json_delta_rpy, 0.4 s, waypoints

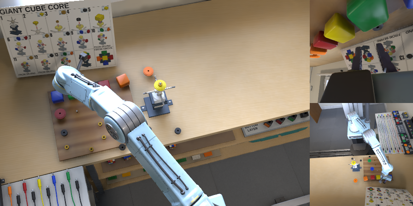R 765 266 66, 44 -21 -87, 42 91 -1, 33. Base. Camera 82 234 1336, 36 -16 -92, -28 -96 6

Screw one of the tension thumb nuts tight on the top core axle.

{"arm": {"position": {"x": 18.0, "y": 26.0, "z": -26.0}, "rotation": {"roll": -0.6, "pitch": -0.7, "yaw": 8.8}}, "base": {"forward": -0.1, "left": -0.6, "turn_left": 0.0}}
